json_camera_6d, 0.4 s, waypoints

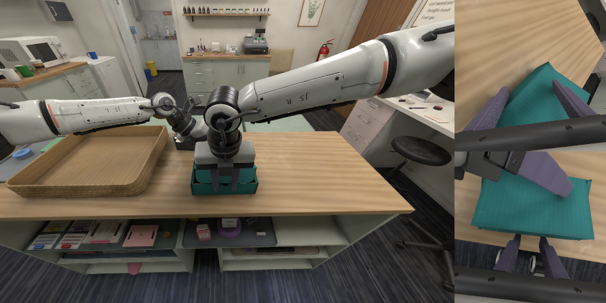R -6 102 449, -1 67 74, 100 -3 4, 39. L -8 20 544, 63 54 56, 71 -12 -69, 93. Base. Head 0 41. Camera 446, 0 -75 -66
{"right": {"position": [-0.006, 0.102, 0.449], "rotation": [-0.048, -0.744, 0.667, 0.999, -0.032, 0.037], "gripper": 0.039}, "left": {"position": [-0.008, 0.020, 0.544], "rotation": [0.305, -0.834, 0.460, 0.711, -0.122, -0.692], "gripper": 0.093}, "base": [0.000, 0.000, 0.000], "head": [0.001, 0.720]}

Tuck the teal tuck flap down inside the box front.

{"right": {"position": [-0.006, 0.102, 0.444], "rotation": [-0.043, -0.807, 0.590, 0.999, -0.028, 0.034], "gripper": 0.039}, "left": {"position": [-0.007, 0.034, 0.551], "rotation": [0.317, -0.825, 0.469, 0.727, -0.107, -0.679], "gripper": 0.093}, "base": [0.000, 0.000, 0.000], "head": [0.003, 0.721]}
